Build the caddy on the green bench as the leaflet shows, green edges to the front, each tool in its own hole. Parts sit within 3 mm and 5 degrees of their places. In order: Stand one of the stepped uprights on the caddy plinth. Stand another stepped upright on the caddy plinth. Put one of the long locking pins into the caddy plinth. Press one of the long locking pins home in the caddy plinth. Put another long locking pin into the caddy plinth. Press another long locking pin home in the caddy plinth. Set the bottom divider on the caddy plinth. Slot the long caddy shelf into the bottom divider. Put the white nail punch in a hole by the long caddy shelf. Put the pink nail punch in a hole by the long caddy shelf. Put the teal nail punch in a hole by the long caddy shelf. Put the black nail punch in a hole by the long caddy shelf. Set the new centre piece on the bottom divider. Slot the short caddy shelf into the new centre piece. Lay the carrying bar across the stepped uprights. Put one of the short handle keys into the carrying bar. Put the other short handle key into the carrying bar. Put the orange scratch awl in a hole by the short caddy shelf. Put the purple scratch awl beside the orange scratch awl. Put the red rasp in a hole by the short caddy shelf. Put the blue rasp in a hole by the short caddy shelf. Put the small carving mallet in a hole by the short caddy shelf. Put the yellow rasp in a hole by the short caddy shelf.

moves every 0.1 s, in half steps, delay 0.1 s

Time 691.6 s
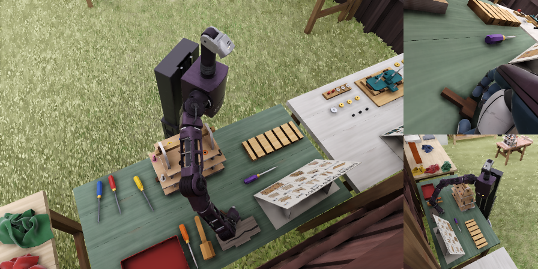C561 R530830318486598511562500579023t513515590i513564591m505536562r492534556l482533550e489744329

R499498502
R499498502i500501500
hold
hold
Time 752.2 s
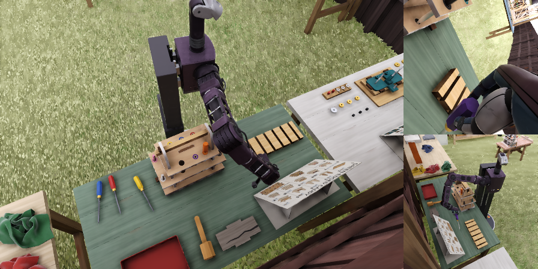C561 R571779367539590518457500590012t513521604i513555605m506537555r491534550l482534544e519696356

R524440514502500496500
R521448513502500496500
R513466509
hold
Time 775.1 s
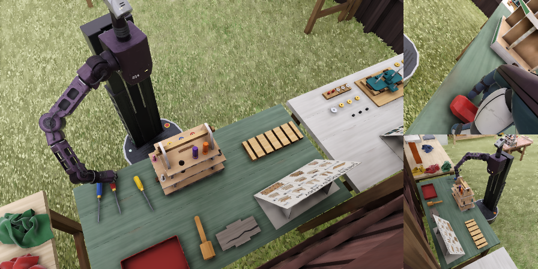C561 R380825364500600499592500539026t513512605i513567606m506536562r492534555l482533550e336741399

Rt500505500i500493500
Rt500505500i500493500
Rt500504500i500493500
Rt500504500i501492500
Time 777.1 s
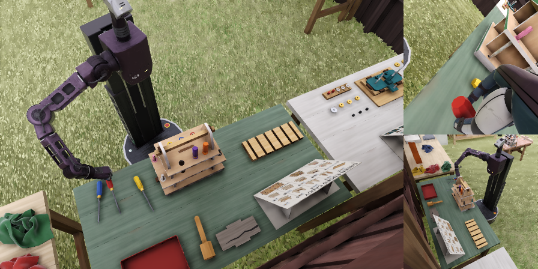C561 R381805361505599489592500539012t513520605i513553606m506537555r492535549l482534544e330722400

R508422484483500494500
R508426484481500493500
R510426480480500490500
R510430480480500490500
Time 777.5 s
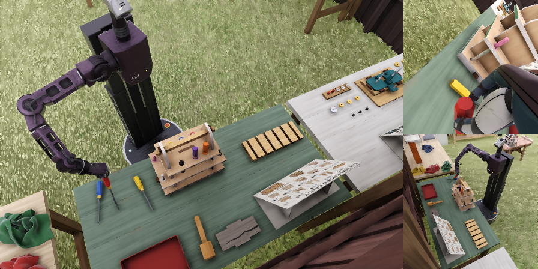C561 R383788356510596475592500539012t513520605i513553606m506537555r492535549l482534544e328708401

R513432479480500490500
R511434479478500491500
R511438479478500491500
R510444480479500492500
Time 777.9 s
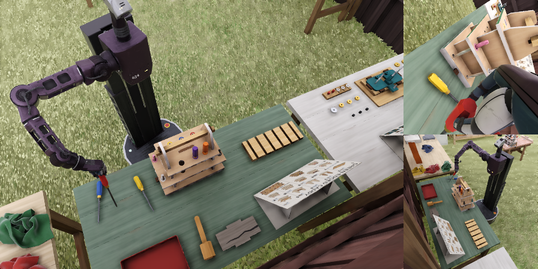C561 R384777352515592463592500539012t513520605i513553606m506537555r492535549l482534544e327700404

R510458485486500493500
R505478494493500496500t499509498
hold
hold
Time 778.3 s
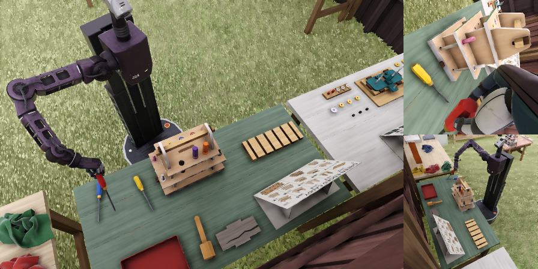C561 R386770349519588456592500539012t513520605i513553606m506537555r492535549l482534544e326698406

hold
R495496502502510501500t501512497i502488497m500501499r500501499
R487494504506520501500t501513496i502487496l500501499e495488511
R479492507510530503500t501513497m500501498r500501498
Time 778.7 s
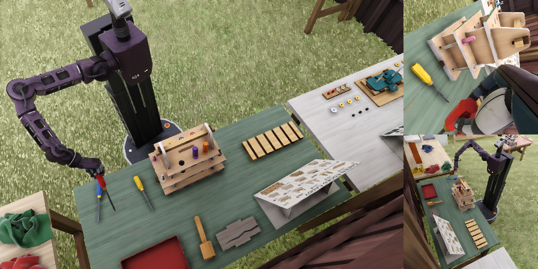C561 R385769349517588456594500535012t512521605i513553606m506537554r492535549l482534544e326696407

R474492507510534503500
R471492508512538504500l500500499
R473492509513538502500
R476492508513538502500
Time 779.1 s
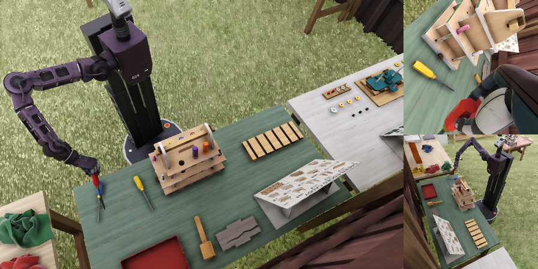C561 R379768350505592460599500512012t512520605i513553606m506538553r492536547l482535543e326689410

R476492508513538500500
R477490506512538499500
R477490506512536499500
R476490508513536497500
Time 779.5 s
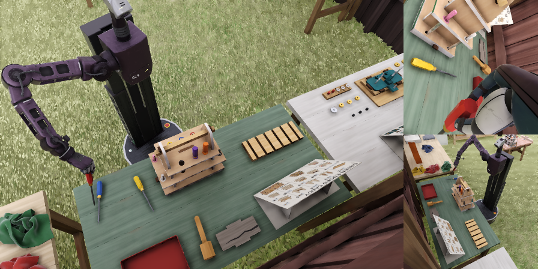C561 R373766352495595469598500482012t512520605i513553606m506538553r492536547l482535543e328682413

R479490507513538497500
R480488508511538496500
R480490508511538496500
R480490508512538495500
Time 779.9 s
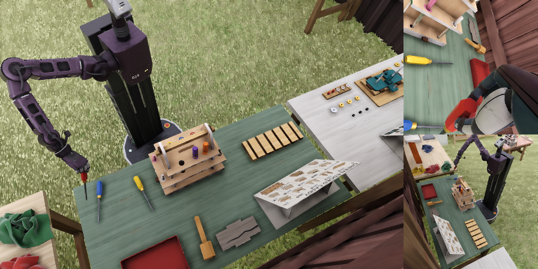C561 R368765354491597478592499460012t512520605i513553606m506538553r492536547l482535543e330676415

R481490506510538494500
R483488507510538494500
R483488507510536494500
R484488510509536491500
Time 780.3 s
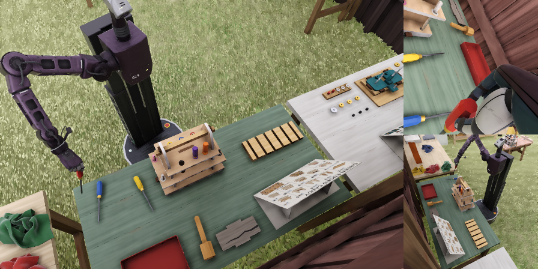C561 R364763355491599489576500435012t512520605i513553606m506538553r492536547l482535543e332671417

R485488508509538491500
R487488509507538490500
R487488509507538490500
R488486510507538490500
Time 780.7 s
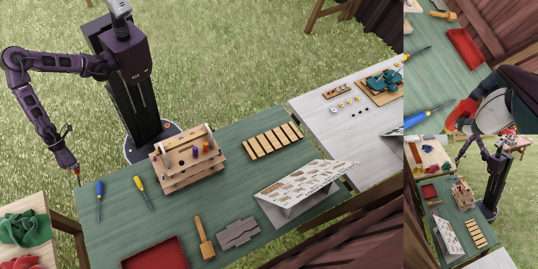C561 R361761357496600495559499419012t512520605i513553606m506538553r492536547l482535543e333668420

R488486510507538490500t502513497i502488496
R488488510505538489500
R490486511504536488500
R492486512504536488500
